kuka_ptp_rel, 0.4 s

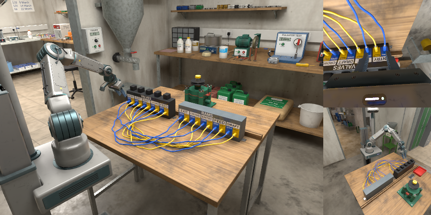R joints -79 49 -56 95 46 31 0, 570 380 131, 49 8 -87, -14 99 1, 45. Torso joints 492. Base. Camera -186 -860 664, 61 68 -41, 73 -68 -4

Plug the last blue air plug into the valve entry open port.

PTP_REL {A1 -10.09, A2 -11.82, A3 -8.98, A4 12.56, A5 -6.46, A6 -0.94, A7 -1.07}
GRIP(64.3)
